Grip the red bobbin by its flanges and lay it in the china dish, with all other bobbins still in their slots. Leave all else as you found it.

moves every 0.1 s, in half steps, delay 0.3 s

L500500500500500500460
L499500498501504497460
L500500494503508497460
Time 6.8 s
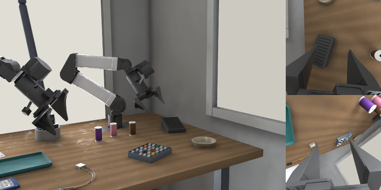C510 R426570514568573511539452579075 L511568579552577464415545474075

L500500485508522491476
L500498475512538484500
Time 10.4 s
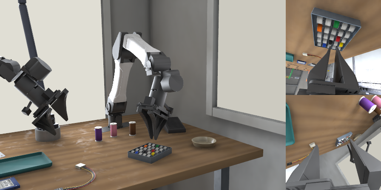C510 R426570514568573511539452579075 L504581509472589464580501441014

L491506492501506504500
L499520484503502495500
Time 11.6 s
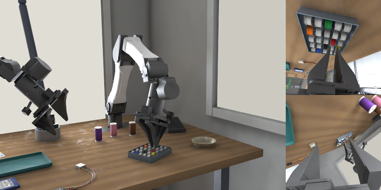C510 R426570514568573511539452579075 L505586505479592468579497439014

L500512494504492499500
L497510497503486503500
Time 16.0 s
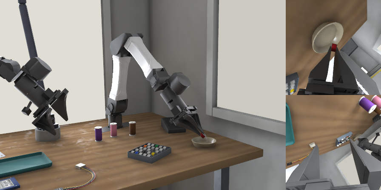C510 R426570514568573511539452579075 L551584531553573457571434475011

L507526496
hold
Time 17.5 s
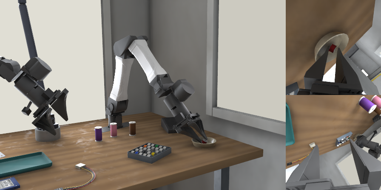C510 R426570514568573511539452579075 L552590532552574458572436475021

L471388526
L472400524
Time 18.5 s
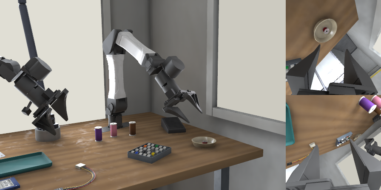C510 R426570514568573511539452579075 L545569538552574458572435476060

hold
hold
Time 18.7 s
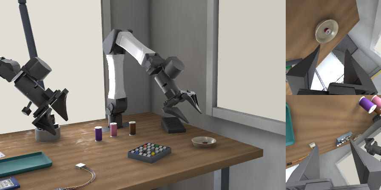C510 R426570514568573511539452579075 L545569538552575458573436475060

hold
hold
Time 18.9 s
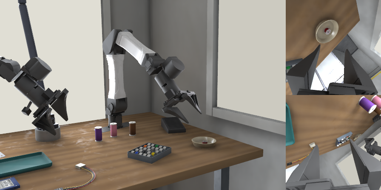C510 R426570514568573511539452579075 L545569538552575458573436475060

hold
hold
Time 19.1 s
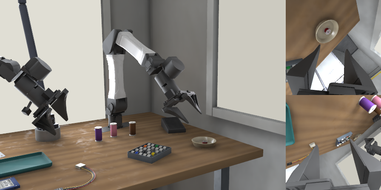C510 R426570514568573511539452579075 L545569538552575458573436475060

hold
hold
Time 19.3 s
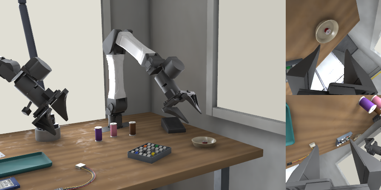C510 R426570514568573511539452579075 L545569538552575458573436475060

done
